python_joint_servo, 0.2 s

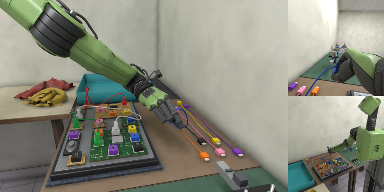R joints -15 51 63 -102 162, 118 -704 116, -24 -64 -73, -89 -16 43, 6, tips 15 32 124, 15 63 126, 7 45 63, -10 43 56. Torso joints 813. Base. Camera -369 -682 359, 94 14 -32, 15 -99 -1
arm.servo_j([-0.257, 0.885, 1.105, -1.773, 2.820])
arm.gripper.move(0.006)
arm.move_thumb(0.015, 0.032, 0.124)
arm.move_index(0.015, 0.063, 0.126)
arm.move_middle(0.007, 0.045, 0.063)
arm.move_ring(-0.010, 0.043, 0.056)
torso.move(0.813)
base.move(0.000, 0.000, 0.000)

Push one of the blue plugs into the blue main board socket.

arm.servo_j([-0.260, 0.891, 1.117, -1.789, 2.819])
arm.gripper.move(0.000)
arm.move_thumb(0.016, 0.043, 0.122)
arm.move_index(0.016, 0.053, 0.124)
arm.move_ring(-0.010, 0.042, 0.056)
torso.move(0.786)
